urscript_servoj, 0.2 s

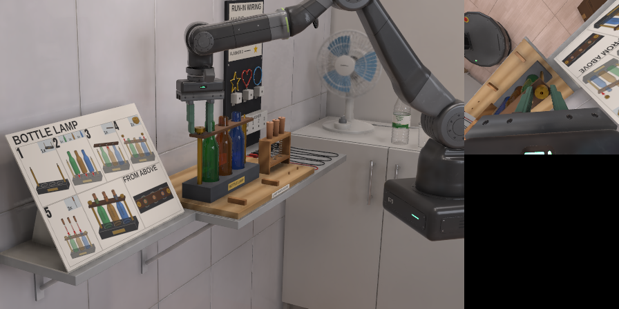R joints 8 48 53 0 78 76, 677 -148 208, 0 0 -100, 99 12 0, 35. Torso joints 470. Camera 1041 1489 586, -26 -93 -26, -97 26 2
servoj([0.1323, 0.8402, 0.9331, 0.0005, 1.3691, 1.3207])
rq_move(174)
set_torso([0.470])

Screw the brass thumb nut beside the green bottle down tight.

servoj([0.1306, 0.8414, 0.9309, -0.0005, 1.3712, 0.8257])
